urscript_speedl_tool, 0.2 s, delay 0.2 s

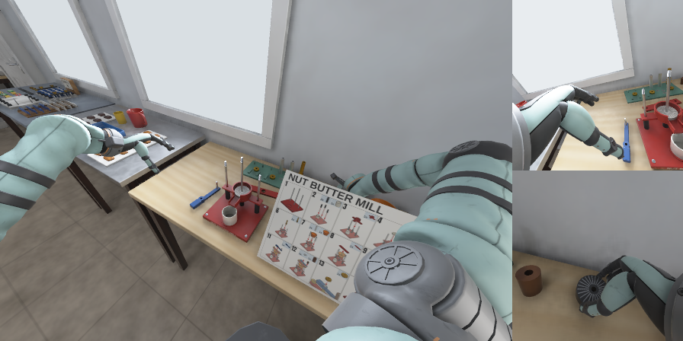R 392 549 549, -28 91 31, 75 0 66, 31, tips 12 10 104, 13 71 105, 5 37 57. L -257 303 412, 49 86 12, -5 17 -98, 81, tips 13 9 103, 20 -87 105, 5 -88 106. Base. Head -34 34. Camera 1411, 3 63 78, 100 -5 0

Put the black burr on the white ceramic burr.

speedl(in_tool([0.001, 0.001, -0.008, 0.00, 0.00, 0.00]), a=5) # right
rq_move(202) # right
set_thumb([0.000, 0.000, 0.000]) # right
set_index([0.000, 0.000, 0.000]) # right
set_middle([0.000, 0.000, -0.007]) # right
speedl(in_tool([0.000, 0.000, 0.000, 0.00, 0.00, 0.00]), a=5) # left
rq_move(0) # left
set_thumb([0.000, 0.000, 0.000]) # left
set_index([0.000, 0.000, 0.000]) # left
set_middle([0.000, 0.000, 0.000]) # left
set_base([0.000, 0.000, 0.00])
set_head([0.00, 0.00])
